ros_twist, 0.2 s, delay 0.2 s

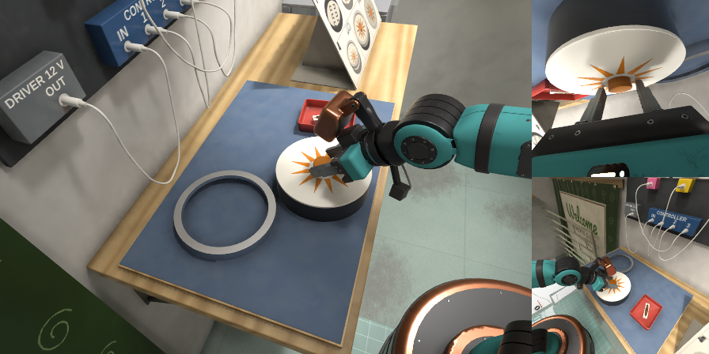R 513 -226 82, 65 -33 -69, 45 89 0, 52. Camera 508 247 580, 17 -64 -75, -98 -18 -7

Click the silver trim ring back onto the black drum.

twist: {linear: {x: 0.121, y: 0.121, z: 0.040}, angular: {x: 0.01, y: 0.03, z: 0.20}}
gripper: {position: 0.052}
